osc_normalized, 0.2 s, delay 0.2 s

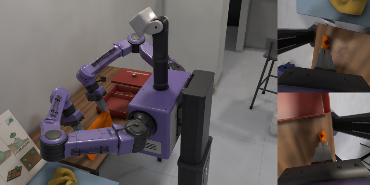R 385 -72 894, -39 0 -92, -92 0 39, 2. L 384 147 894, -39 0 -92, 92 0 -39, 2. Base. Camera -323 1054 1803, 35 -77 -53, -92 -38 -5

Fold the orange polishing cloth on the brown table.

[0.172, -0.003, -0.148, 0.005, 0.065, 0.001, 1.00, 0.168, 0.002, -0.148, -0.001, 0.067, -0.002, 1.00, 0.000, 0.000, 0.000]
